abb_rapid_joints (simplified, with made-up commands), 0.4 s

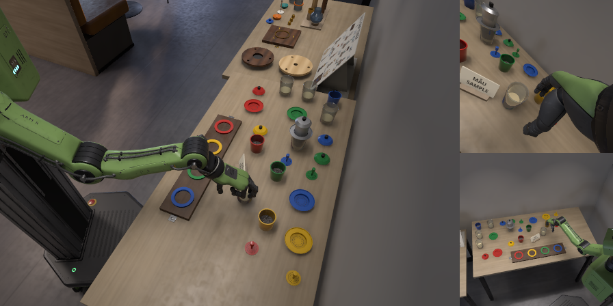R joints 36 5 67 -66 6, 680 -209 110, 0 0 -100, 99 -14 0, 75, tips 15 2 124, 24 92 126, 6 92 125, -10 40 67. Torso joints 785. Base. Camera 636 -705 900, 4 64 -77, 100 -6 0
MoveAbsJ [36.0,4.7,66.9,-66.4,6.5], v10, fine, tool0;
g_MoveTo 75.2;
Set_thumb [15.0,1.8,124.0];
Set_index [23.7,91.8,125.9];
Set_middle [6.0,92.1,125.3];
Set_ring [-10.0,40.3,66.6];
Set_torso [784.8];
Set_base [0.0,0.0,0.0];

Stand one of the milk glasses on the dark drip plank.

MoveAbsJ [36.7,4.8,65.4,-65.5,6.2], v20, fine, tool0;
g_MoveTo 75.0;
Set_index [23.6,91.9,125.8];
Set_middle [6.0,92.3,125.3];
Set_ring [-9.9,40.3,66.7];
